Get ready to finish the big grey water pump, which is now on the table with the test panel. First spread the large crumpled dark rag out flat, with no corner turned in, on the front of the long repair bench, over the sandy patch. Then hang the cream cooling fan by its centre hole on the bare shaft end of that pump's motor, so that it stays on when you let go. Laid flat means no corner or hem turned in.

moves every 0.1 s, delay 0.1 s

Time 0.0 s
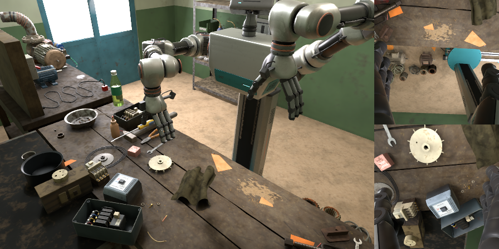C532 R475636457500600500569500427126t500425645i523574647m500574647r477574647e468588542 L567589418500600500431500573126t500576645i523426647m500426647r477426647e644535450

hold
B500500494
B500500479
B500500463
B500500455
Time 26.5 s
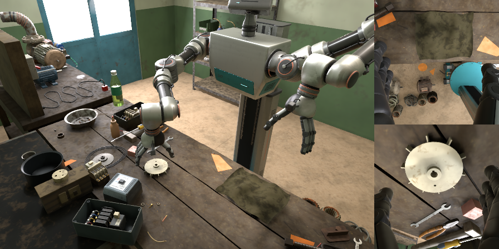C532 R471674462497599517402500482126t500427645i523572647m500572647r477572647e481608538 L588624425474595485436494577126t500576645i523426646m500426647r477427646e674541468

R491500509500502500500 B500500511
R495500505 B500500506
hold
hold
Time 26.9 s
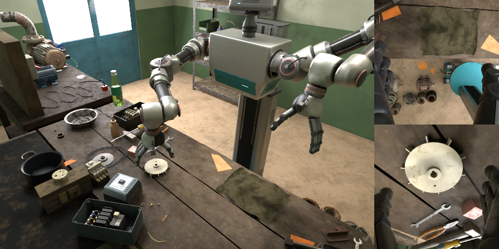C532 R471674462496599517402499482126t500427645i523572647m500572647r477572647e476608538 L593623425474595484434494574126t500576645i523426646m500426647r477427646e678541471

R501507499m500499500r500499500
R501514498
R502519498500501500500
R501520498
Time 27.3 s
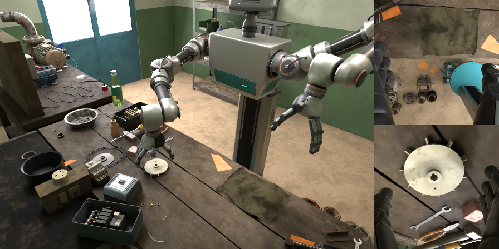C532 R471677462497599517402500482126t500427645i523572647m500571647r477571647e477610537 L593623425474595484434494575126t500576645i523426646m500426647r477427646e678541471

R500518499
R500515500500500500500
R501508500t500501500
hold
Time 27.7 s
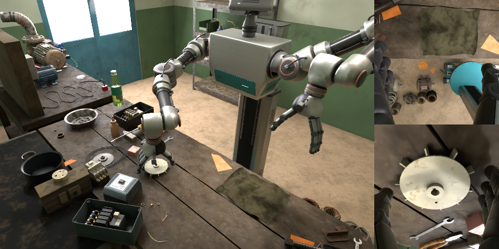C532 R471685461497598517401500483126t500426645i523572647m500571647r477571647e480614536 L593623425474595484434494575126t500576645i523426646m500426647r477427646e678541471

hold
hold
Rt500506500i500495500m500495500r500495500
Rt500511500i500489500m500490500r500490500
Rt500512500i500489500m500489500r500489500
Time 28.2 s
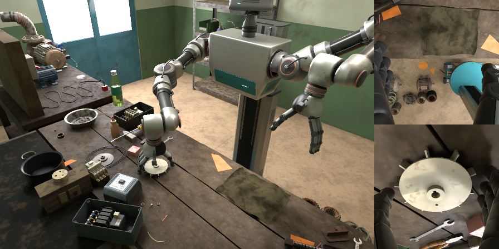C532 R471685461497599517401500483119t500430645i523569647m500568647r477568647e480615536 L593623425474595484434494575126t500576645i523426646m500426647r477427646e678541471

Rt500509499i500490499m500490499r500490499
Rt500506500i500490500m500490500r500490500
Rt500505500i500489500m500489500r500489500
Rt500499501i500501500m500489500r500488500
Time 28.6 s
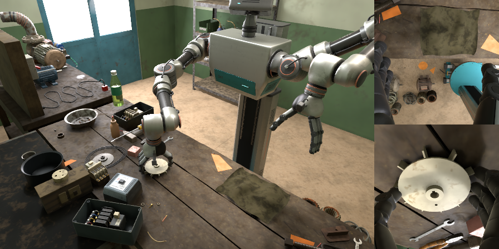C532 R471685461497599517401500483096t500440645i523556647m500554647r477554647e480615536 L593623425474595484434494575126t500576645i523426646m500426647r477427646e678541471

Rt500494500m500489500r500489500
Rt500502501i500498500m500501500r500502500
Rt500511501i500494500m500502500r500502500
Rt500519501i500490500m500501500r500499500
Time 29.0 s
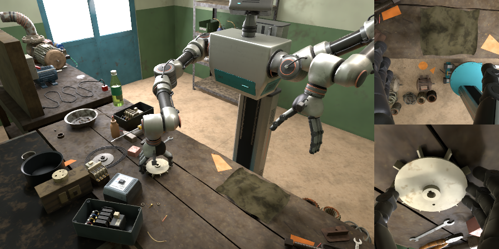C532 R471685461497599517401500483094t500437645i523555647m500549647r477546647e480615536 L593624425474595484434494575126t500576645i523426646m500426647r477427646e678541471

Rt500516501m500496500
Rt500517500i500487500m500488500r500493500
Ri500485500r500493499
Rm500487499
Rm500488500r500494500
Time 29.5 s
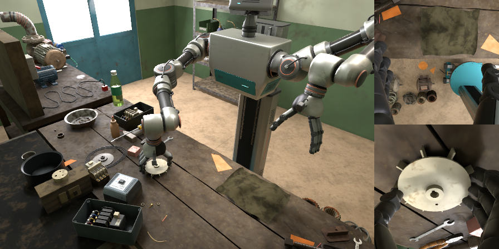C532 R471685461497598517401500483090t500442645i523553646m500551647r477545647e480615536 L593624425474595484434494575126t500576645i523426646m500426647r477427646e678541471

hold
R499495500i500489500m500490500
R499486500
R498472502500494499500
R496458505499484497500e480475511
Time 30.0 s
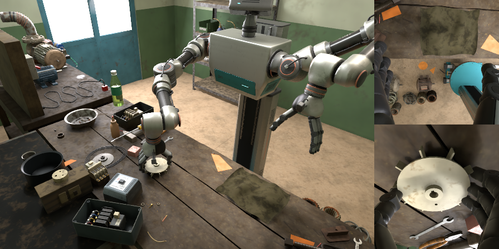C532 R471683461497598517401500483090t500442645i523553646m500550646r477545647e479613537 L593624425474595484434494575126t500576645i523426646m500426647r477427646e678541471

R492447509498476496500e474469515
R488441513498471495500e473469520
R481445519498467494500e470472525
R473456527498466494500e468477532
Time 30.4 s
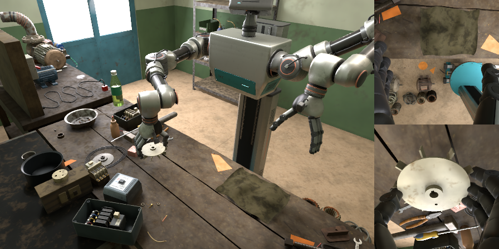C532 R468661465497599513412503452090t500442645i523553646m500550646r477545647e469601543 L593624425474595484434494575126t500576645i523426646m500426647r477427646e678541470

R464469535498466494500e466485539
R457482543498466493500e465494547 Le500499500
R455491545498467494500e468498548
R456495543498467495500
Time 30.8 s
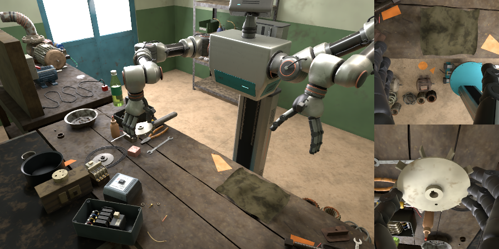C532 R453646479500600508448506415090t500442645i523553646m500550646r477545647e454595561 L593623425474595485434494575126t500576645i523426646m500426647r477427646e678542471

R462497538498467496500
R469497531497466498500
R473498528496466499500
R474497527496466499500
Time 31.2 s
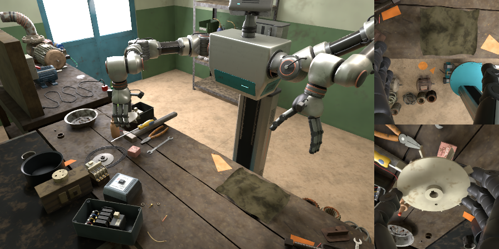C532 R437645496502600503497504400090t500442645i523553646m500550646r477545647e444596579 L593623425474595484434494575126t500576645i523426646m500426647r477427646e678542471

R474497526496465498500e491500528
R474497526496465498500e493499528 Le500498499
R474498526496466499500e494500526
R474498526496466500500e495503525
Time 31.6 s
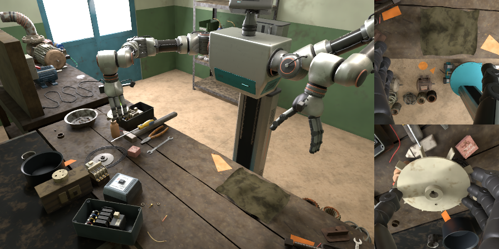C532 R425643508504600498548496412090t500442645i523553646m500550646r477545647e440596592 L593623425474595484434494575126t500576645i523426646m500426647r477427646e678541470

R474496526495465501500e496501525
R474498527495465502500e497500526
R474497526495466503500
R474496526495466503500
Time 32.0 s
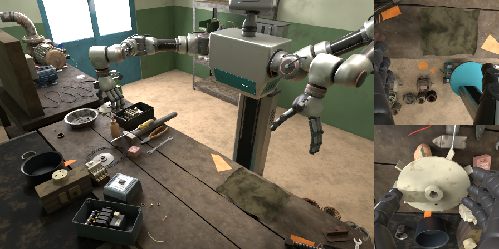C532 R414643519505600493586492449090t500442645i523553646m500550646r477545647e438597604 L593624425474595484434494575126t500576645i523426646m500426647r477427646e678541470

R474497526495466504500
R474498526495466504500
R475498525495467503500
R478498523495470503500
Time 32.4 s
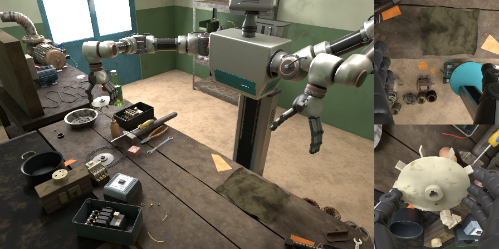C532 R402641531505599487600495499090t500442645i523553646m500550646r477545647e438598614 L593623425474595484434494575126t500576645i523426646m500426647r477427646e678541471

R482498518496476503500
R488498512498484502500
R493499507499491501500
hold
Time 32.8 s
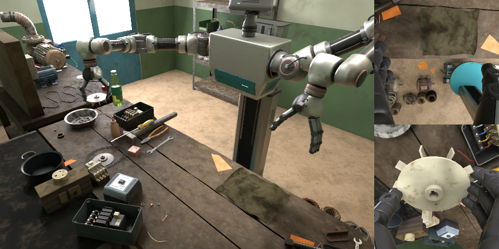C532 R394640539507598484594499535090t500442645i523553646m500550646r477545647e438598618 L593623425474595484434494575126t500576645i523426646m500426647r477427646e678541471

hold
hold
hold
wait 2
R500500499500499500500
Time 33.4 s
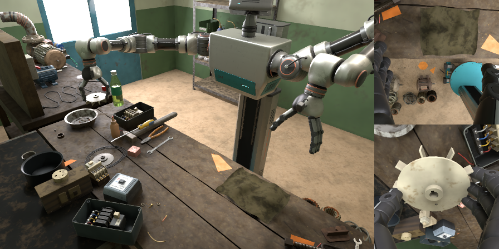C532 R394640539507598483593500538090t500442645i523553646m500550646r477545647e438598618 L593624425474595484434494575126t500576645i523426646m500426647r477427646e678541471

hold
hold
hold
B500498500
B500493498
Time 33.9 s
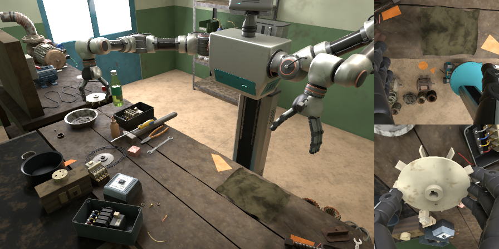C532 R394640539507598484592500539090t500442645i523553646m500550646r477545647e438598618 L593624425474595484434494575126t500576645i523426646m500426647r477427646e678541471

B501485495
B501477491
B501469488
B503461486
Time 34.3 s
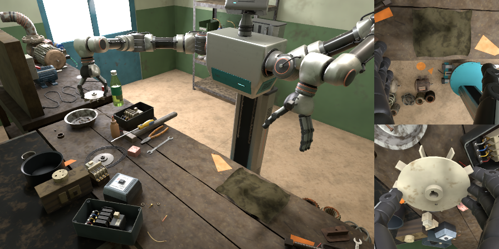C532 R388640548507598484593500537090t500442645i523553646m500550646r477545647e435598624 L585624430474595485435494576126t500576645i523426646m500426647r477427646e672541474

B504455484
B504449481
B505444479
B506440478
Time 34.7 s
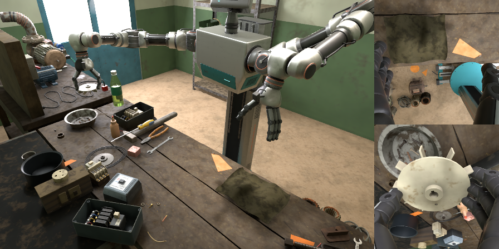C532 R372640573506598483595500532090t500442645i523553646m500550646r477545647e424598646 L562624445473595487439494579126t500576645i523426646m500426647r477427646e653541483

B508436476
B510434475
B511432475
R500500500 B513431474
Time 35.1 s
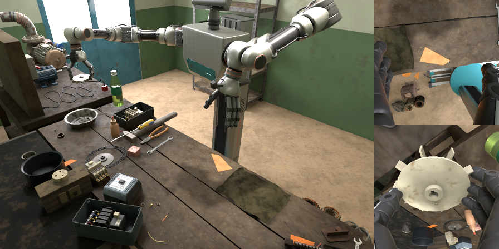C532 R351640609505598483597500525090t500442645i523553646m500550646r477545647e408598676 L531624467472595488445494583126t500576645i523426646m500426647r477427646e625541497

B514431474
B515433475
B516435476
Ri500488501 B516438476
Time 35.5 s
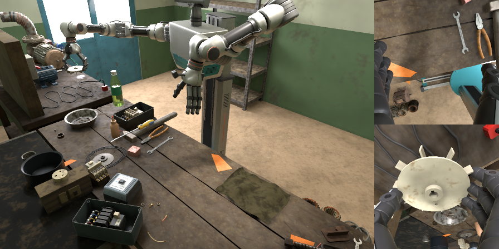C532 R329640646503598482599500517090t500442645i523553646m500550646r477545647e392598709 L498623491472595490452494587126t500576645i523426646m500426647r477427646e595541514

B517443478
B516448480
B515453481
B514458483
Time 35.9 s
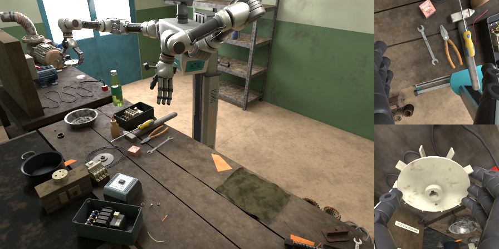C532 R312641678502598482599500511090t500442645i523553646m500550646r477545647e379598738 L470623512471595492458494590126t500576645i523426646m500426647r477427646e568541529

B512465486
B511472489
B508479492
B505487495
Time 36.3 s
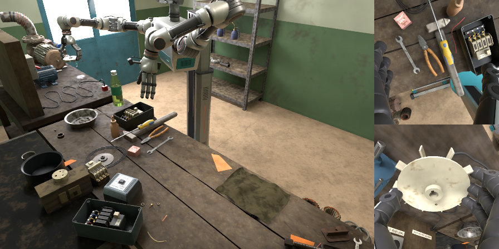C532 R303641697502598482600500506090t500442645i523553646m500550646r477545647e371598756 L454623525471595493461495592126t500576645i523426646m500426647r477427646e550541539

B503494498
hold
hold
hold
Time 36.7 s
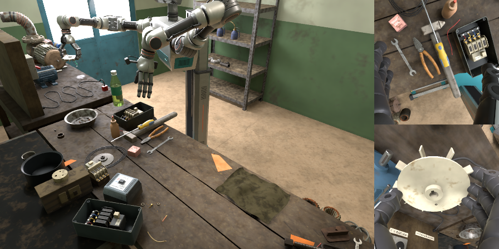C532 R301640700501598482600500506090t500442645i523553646m500550646r477545647e369598760 L451624526471595494462494592126t500576645i523426646m500426647r477427646e546541541

hold
hold
R497497504504499502500
R493493507509497505500
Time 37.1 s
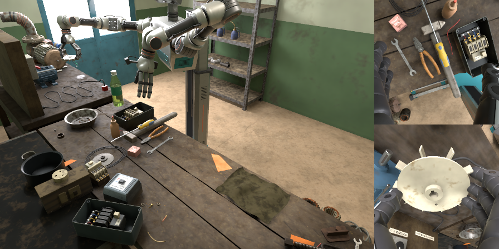C532 R301640700501598483600500506090t500442645i523553646m500550646r477545647e369598759 L451623526471595494462494592126t500576645i523426646m500426647r477427646e546541541

R488489512516495509500
R484486517522493512500
R480484521526492514500
R478483523528492515500
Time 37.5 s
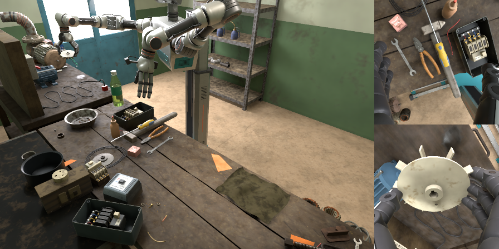C532 R295635707487599508598511516090t500442645i523553646m500550646r477545647e368595756 L451624526471595494462494592126t500576645i523426646m500426647r477427646e546541541

R477482524530491516500
R477482525530491517500
R478483525530491517500e500494499
R478483525531490517500
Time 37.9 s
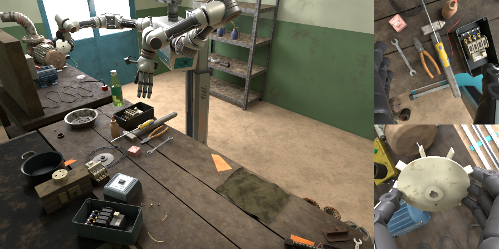C532 R284627719462581545590522536090t500442645i523553646m500550646r477545647e367592752 L451624526471595494462494592126t500576645i523426646m500426647r477427646e546541541

R477483525531490517500
R477484525529491516500
R479486524527492515500
R482489522524492514500
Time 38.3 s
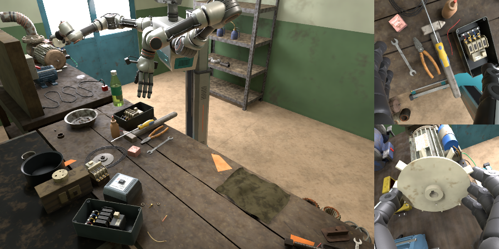C532 R274619730439544566579521558090t500442645i523553646m500550646r477545647e367591754 L451624526471595494462494592126t500576645i523426646m500426647r477427646e546541541

R487492516518494510500
R492495510511496506500
R496497504506498504500
hold
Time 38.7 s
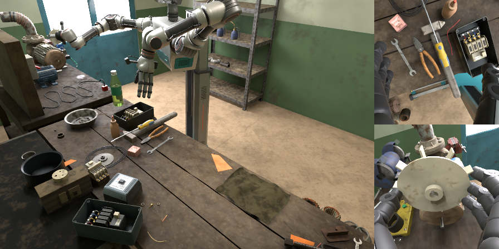C532 R269615736430520569572516568090t500442645i523553646m500550646r477545647e368593757 L451623526471595494462494592126t500576645i523426646m500426647r477427646e546541541

hold
hold
R500500501
hold
hold
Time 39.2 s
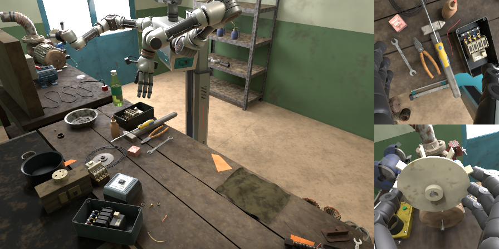C532 R269615736430519569571516568090t500442645i523553646m500550646r477545647e368593757 L451624526471595494462494592126t500576645i523426646m500426647r477427646e546541541

R500500501
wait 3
R500508498
R500517496
R499529494
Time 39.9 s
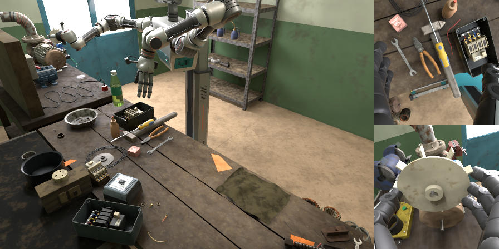C532 R269616736430519569571516568090t500442645i523553646m500550646r477545647e368594757 L451623526471595494462494592126t500576645i523426646m500426647r477427646e546541541

R498539492
R498545491501500499500e495517485
R498548491
R499547491
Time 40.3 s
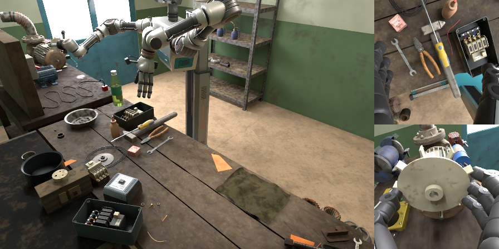C532 R268632733430518569571515568090t500442645i523553646m500550646r477545647e366601752 L451623526471595494462494592126t500576645i523426646m500426647r477427646e546541541

R499544492500499500500
R498537495
R498531499
R498527501500500500500
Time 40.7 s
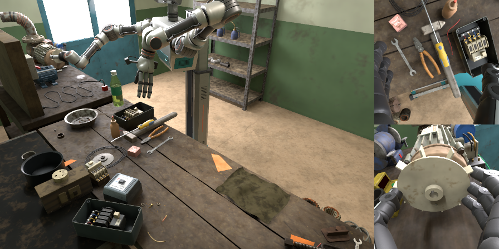C532 R267651730430518569571515569090t500442645i523553646m500550646r477545647e365611745 L451624526471595494462494592126t500576645i523426646m500426647r477427646e546541541

R498524502
R496516504
R495506506
R496502505
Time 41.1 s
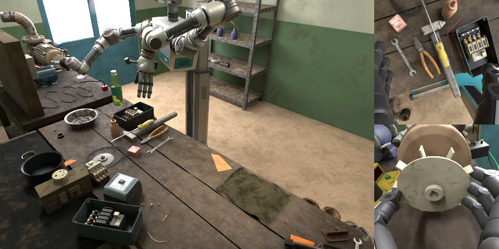C532 R266661731430518569571515569090t500442645i523553646m500550646r477545647e365617742 L451624526471595494462494592126t500576645i523426646m500426647r477427646e546541541

R499500502
hold
hold
hold
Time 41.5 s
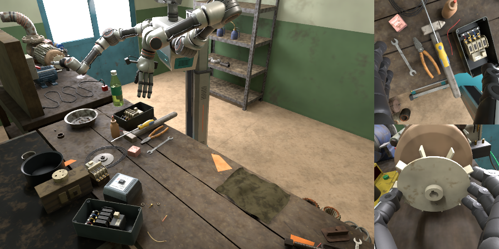C532 R265662732430518569571515569090t500442645i523553646m500550646r477545647e366617742 L451624526471595494462494592126t500576645i523426646m500426647r477427646e546541541

hold
R500500499
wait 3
R499500501
R498500502
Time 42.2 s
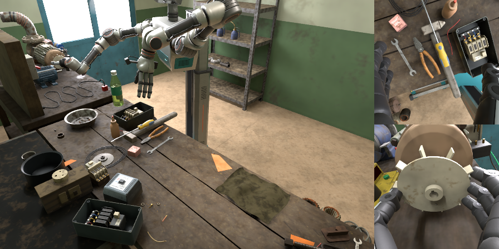C532 R265662732430518569571515569090t500442645i523553646m500550646r477545647e366617742 L451624526471595494462494592126t500576645i523426646m500426647r477427646e546541541

R497500503
R496500504
R496500504
R497500504
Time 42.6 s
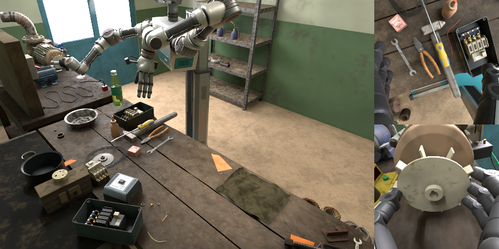C532 R263662733430518569571515569090t500442645i523553646m500550646r477545647e366617741 L451624526471595494462494592126t500576645i523426646m500426647r477427646e546541541

R497500504
R496500504
R496500503
R497500503
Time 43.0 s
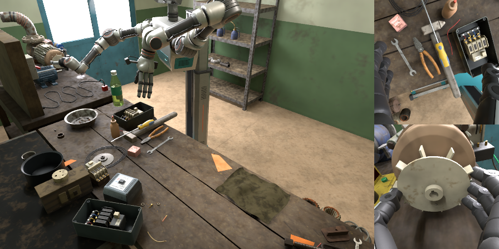C532 R262662735430518569571515569090t500442645i523553646m500550646r477545647e366617741 L451624526471595494462494592126t500576645i523426646m500426647r477427646e546541541

R497500504
R496500504
R496500504
R497500503
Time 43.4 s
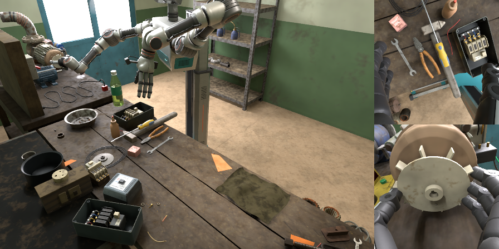C532 R260662737430518569571515569090t500442645i523553646m500550646r477545647e366618741 L451624526471595494462494592126t500576645i523426646m500426647r477427646e546541541

R497500503
R496500504
R497500503
hold
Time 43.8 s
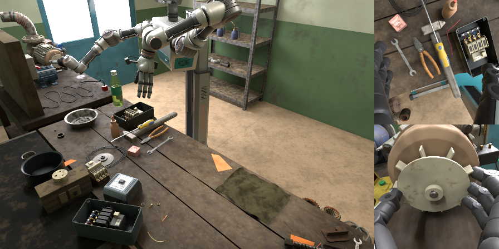C532 R259662738430518569571515569090t500442645i523553646m500550646r477545647e366618740 L451624526471595494462494592126t500576645i523426646m500426647r477427646e546541541

hold
Rt500512501i500491501m500492501r500497500
Rt500504500i500497500m500497500r500499500
Rt500499500i500501500m500501500r500501500
Rt500499500i500501500m500501500r500501500
Rt500498500i500502500m500502500r500502500
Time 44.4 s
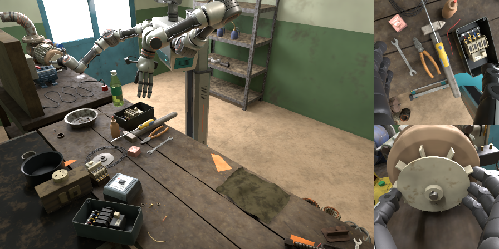C532 R258662739430518569571515569092t500440645i523554646m500550647r477545647e366618740 L451624526471595494462494592126t500576645i523426646m500426647r477427646e546541541

Rt500498500i500502500m500503500r500503500
Rt500495500i500505500m500507500r500508500
Rt500491500i500511500m500513500r500516500
Rt500490500i500512500m500514500r500517500
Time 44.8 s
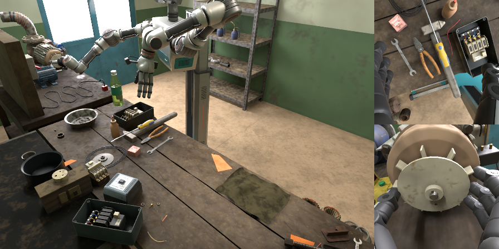C532 R258662739430518569571515569098t500438645i523557646m500554647r477549647e366618740 L451624526471595494462494592126t500576645i523426646m500426647r477427646e546541541

Rt500494500i500508500r500514500
Rt500498500i500503500
Rt500501500
Ri500499500
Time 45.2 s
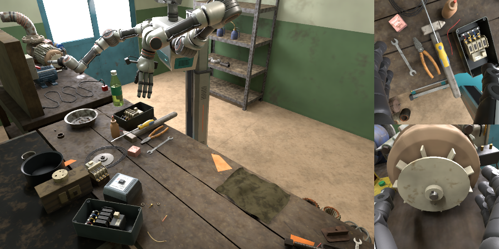C532 R258662739430518569571515569120t500430645i523568646m500567647r477567647e366618740 L451624526471595494462494592126t500576645i523426646m500426647r477427646e546541541

hold
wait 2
R505500495
R510499490e499494502
R514492487
